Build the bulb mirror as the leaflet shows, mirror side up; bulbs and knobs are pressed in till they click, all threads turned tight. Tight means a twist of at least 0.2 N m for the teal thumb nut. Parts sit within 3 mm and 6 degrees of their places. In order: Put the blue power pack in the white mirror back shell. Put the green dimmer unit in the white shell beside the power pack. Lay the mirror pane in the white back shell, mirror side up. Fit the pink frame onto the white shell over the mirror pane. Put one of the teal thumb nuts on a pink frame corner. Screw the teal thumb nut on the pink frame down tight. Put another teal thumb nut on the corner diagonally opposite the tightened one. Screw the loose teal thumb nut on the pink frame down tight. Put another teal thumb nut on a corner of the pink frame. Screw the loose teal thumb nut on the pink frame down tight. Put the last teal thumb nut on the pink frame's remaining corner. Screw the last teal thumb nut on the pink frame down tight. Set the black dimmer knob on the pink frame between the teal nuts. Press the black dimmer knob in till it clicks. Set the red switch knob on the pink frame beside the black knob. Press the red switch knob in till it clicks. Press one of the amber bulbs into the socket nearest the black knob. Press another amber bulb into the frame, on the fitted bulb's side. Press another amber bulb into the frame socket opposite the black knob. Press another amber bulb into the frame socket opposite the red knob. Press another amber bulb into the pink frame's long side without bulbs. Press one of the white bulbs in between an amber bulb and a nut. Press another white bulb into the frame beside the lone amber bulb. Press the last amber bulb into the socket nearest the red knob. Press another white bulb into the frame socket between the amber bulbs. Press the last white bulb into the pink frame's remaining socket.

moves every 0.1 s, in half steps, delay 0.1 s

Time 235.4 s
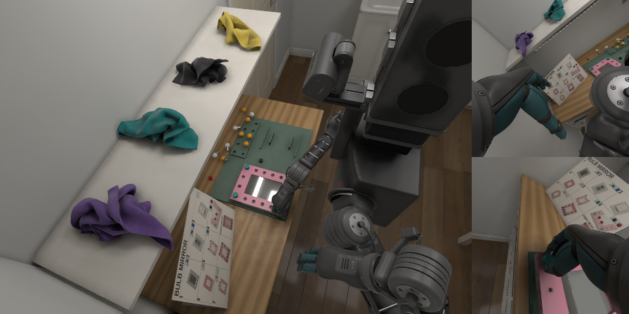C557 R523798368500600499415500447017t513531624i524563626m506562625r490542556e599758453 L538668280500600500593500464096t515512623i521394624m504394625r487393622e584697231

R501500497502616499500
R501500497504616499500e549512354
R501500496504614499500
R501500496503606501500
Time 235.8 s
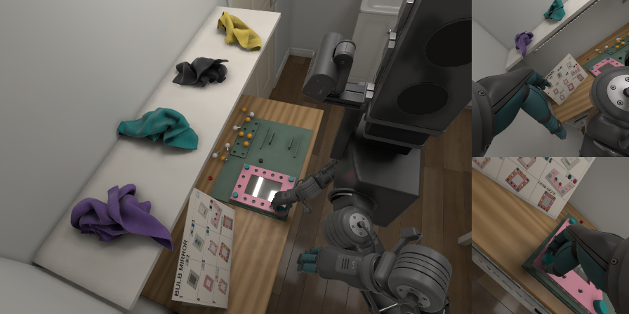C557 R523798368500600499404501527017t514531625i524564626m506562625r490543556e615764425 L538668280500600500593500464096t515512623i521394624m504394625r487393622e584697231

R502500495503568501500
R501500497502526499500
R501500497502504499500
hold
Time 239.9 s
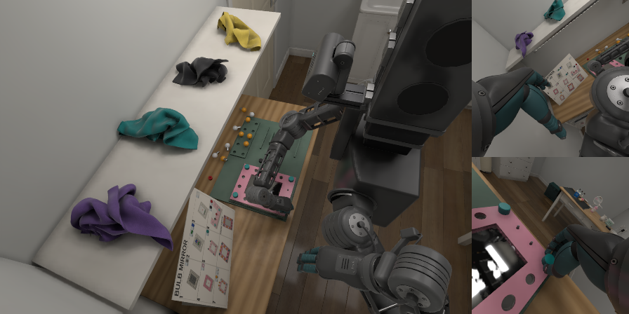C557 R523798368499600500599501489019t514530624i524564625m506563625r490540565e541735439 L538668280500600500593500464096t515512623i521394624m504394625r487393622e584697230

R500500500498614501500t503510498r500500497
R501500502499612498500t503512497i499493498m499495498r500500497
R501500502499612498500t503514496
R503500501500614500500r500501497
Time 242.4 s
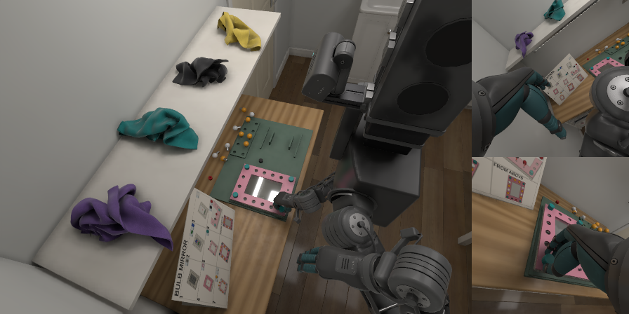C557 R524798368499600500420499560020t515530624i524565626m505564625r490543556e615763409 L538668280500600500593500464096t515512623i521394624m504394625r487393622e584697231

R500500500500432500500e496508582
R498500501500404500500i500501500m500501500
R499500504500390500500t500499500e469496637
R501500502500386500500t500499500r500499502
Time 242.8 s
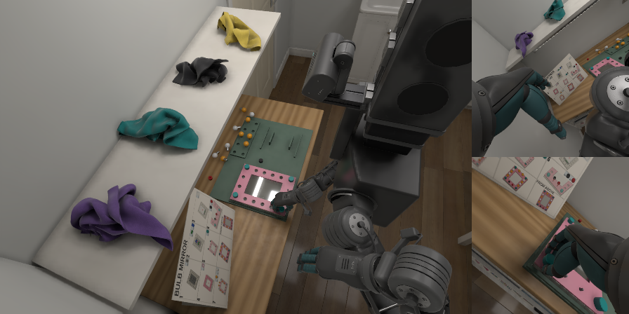C557 R524798368500600500401500511025t515527624i524568626m505567625r490542556e614764425 L538668280500600500593500464096t515512623i521394624m504394625r487393622e584697230

R499498503500386500500m501500500r500499505
R498498501498386501500t500499500r500499505e409462624
R497498503498386501500r500499505
R498500505497386499500r500499504
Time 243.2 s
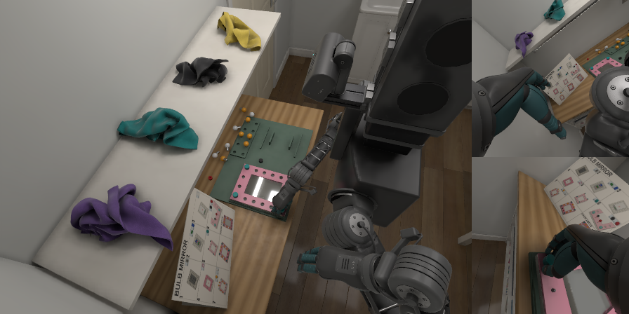C557 R524798368499600501425500434026t515526624i524568626m506567625r490541561e600759452 L538668280500600500593500464096t515512623i521394624m504394625r487393622e584697230

R498500501499386498500m500501500r500499503
R496500501499386498500r500500502e385450525
R496498499497386499500
R497498499497386499500r500500501
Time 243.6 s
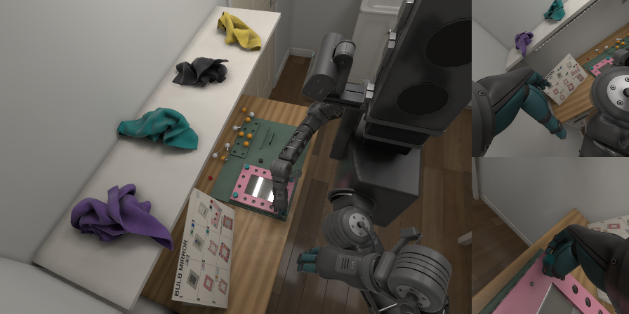C557 R523798368499600501487501401027t515526624i524568626m506568625r490540565e576748464 L538668280500600500593500464096t515512623i521394624m504394625r487393622e584697230

R497498499499386498500
R499500498501386497500
R499500498502384499500
R499498498500384500500
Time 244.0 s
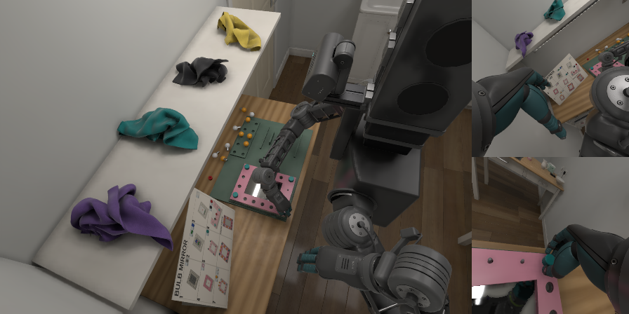C557 R523798368499600500564501423027t515526624i524568626m506568625r490540566e556741456 L538668280500600500593500464096t515512623i521394624m504394625r487393622e584697230

R499498498502386499500
R499498498502386499500
R499500498502386499500
R497498499502392499500
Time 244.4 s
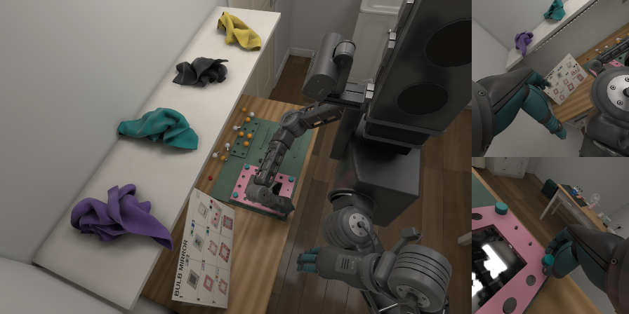C557 R523798367499600499600501505027t515526624i524568626m506568625r490540566e542735440 L538668280500600500593500464096t515512623i521394624m504394625r487393622e584697230

R499498498503432501500
R499498498503474501500
hold
hold
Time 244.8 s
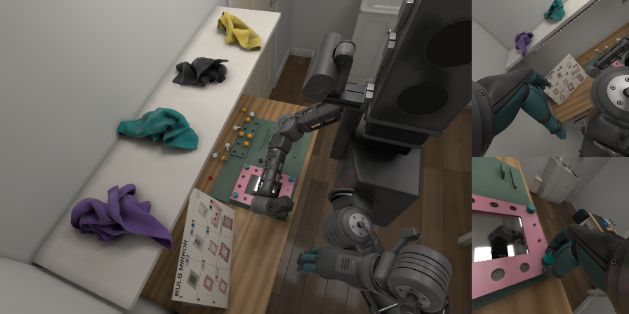C557 R523798367499600500590501544027t515526624i524568626m506568625r490540566e536730431 L538668280500600500593500464096t515512623i521394624m504394625r487393622e584697230

hold
hold
R499500503
hold
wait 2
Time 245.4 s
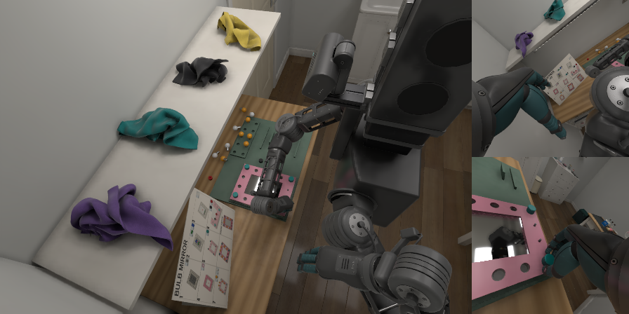C557 R523798368499600500590501544027t515526624i524568626m506568625r490540566e536730431 L538668280500600500593500464096t515512623i521394624m504394625r487393622e584697230

R500500500500502500500t500505500i499494500m500496500
R500500500500506500500
R500500500500518500500t500505500i500494500m500496500
R500500500500536500500t500499500i500499500m500496501
R500500500500568500500t501502499i500497499m500499500e521516539
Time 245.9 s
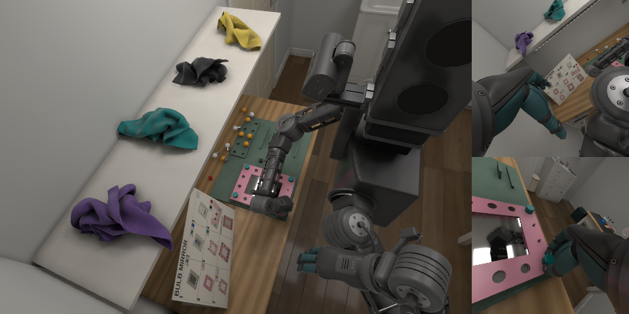C557 R523798368499600500592501539021t515529625i524564626m506565625r490540566e537731432 L538668280500600500593500464096t515512623i521394624m504394625r487393622e584697230

R500502500498596501500t501508498i499495498m500497498r500500499
R499502503498610501500t502514496i499492498m500495497r500500497
R500500500497612499500t502514496i498491498m500493497
R500500500499612498500r500500497
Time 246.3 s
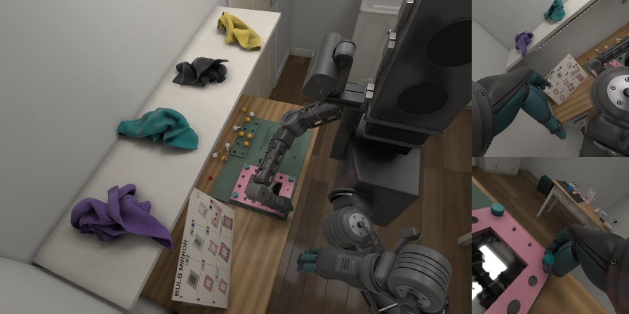C557 R523798368499600500599501488019t514530624i524563626m506565625r490540565e544736443 L538668280500600500593500464096t515512623i521394624m504394625r487393622e584697231

R500500500499612498500i498492497r500500497
R500500500500614500500
R501500502500614500500r500500497
R501500502498614501500
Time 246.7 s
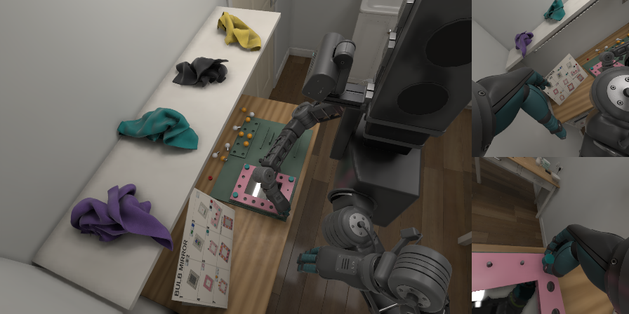C557 R523798368500600501550501413017t515531624i524562625m507564625r490540561e560743458 L538668280500600500593500464096t515512623i521394624m504394625r487393622e584697231

R500500500498612501500r500501497
R500500500500612500500
R502500499500614500500
R502500499500614500500r500501499
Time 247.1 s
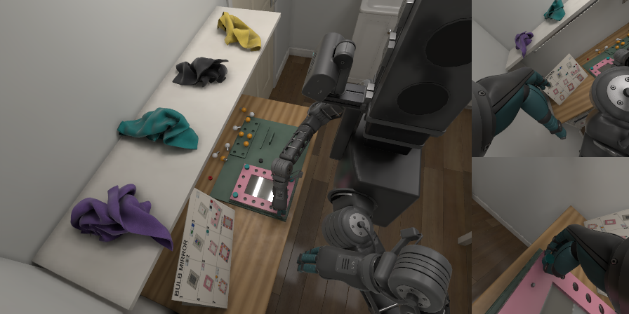C557 R523798368500600500471500404017t515531624i524562625m507564625r490541557e580749464 L538668280500600500593500464096t515512623i521394624m504394625r487393622e584697230

R502500499500614500500
R499500498500614500500
R499500498502614499500t503513497m499493497r500501499
R500500500502614499500
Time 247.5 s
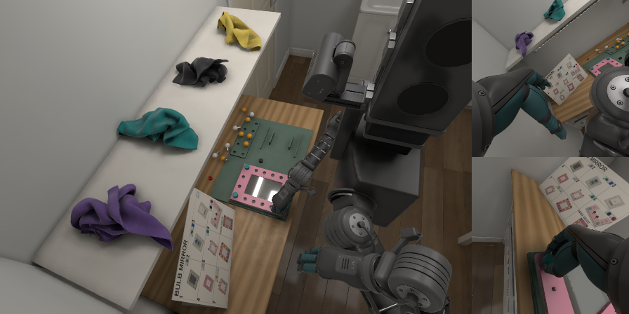C557 R523798368500600499415499447017t514531624i524562625m507564625r490542557e602760450 L538668280500600500593500464096t515512623i521394624m504394625r487393622e584697230

R500500500502614499500
R499500498502616499500e527506356
R499500498504608499500t501511497i498493498m500496498
R501498497504568499500t502513496i498492498m500495498
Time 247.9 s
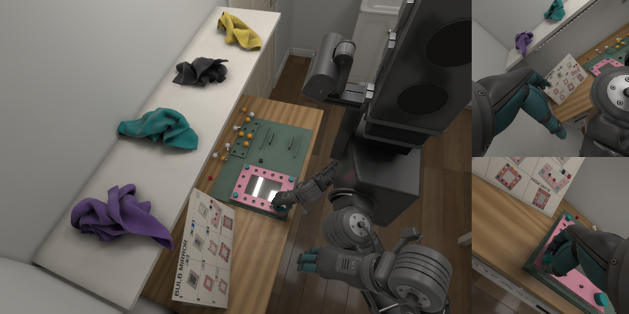C557 R523798368500600498407500537017t515531624i524562625m506563624r490543556e613764421 L538668280500600500593500464096t515512623i521394624m504394625r487393622e584697230

R502498499502526499500
Rt502511497
R500500500t501510497m500495498
Rt501508498i499494498m500496499
